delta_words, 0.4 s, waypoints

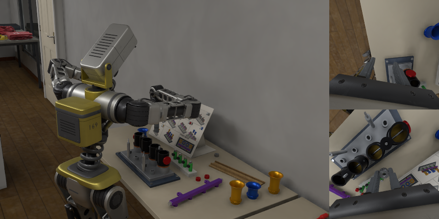R -26 748 1847, 0 100 0, -12 0 99, 25. L -285 749 1962, 0 100 0, 98 0 19, 50. Base. Camera 931, 1 33 95, 100 -2 0

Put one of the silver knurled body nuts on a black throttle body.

R left 25 away 5 ccw 29 close 25 L near 1 tipaway 0 B500500500
